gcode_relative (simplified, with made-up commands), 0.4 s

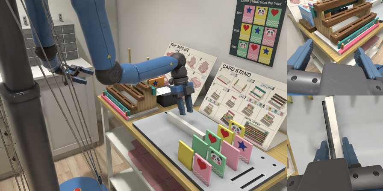R 441 -350 124, -4 -34 -94, -99 14 0, 33. L 332 312 119, 60 -76 -25, -80 -57 -19, 94. Base. Camera -318 -932 666, 59 67 -44, 75 -66 -1

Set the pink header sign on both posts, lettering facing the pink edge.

T1 G91 G1 X7.4 Y22.3 Z-0.5 A-0.1 B0.0 C1.0 S32.6
T2 G91 G1 X-8.6 Y20.2 Z0.0 A-0.1 B0.0 C1.0 S94.0
M100 (base) 1.3 -9.0 -1.1
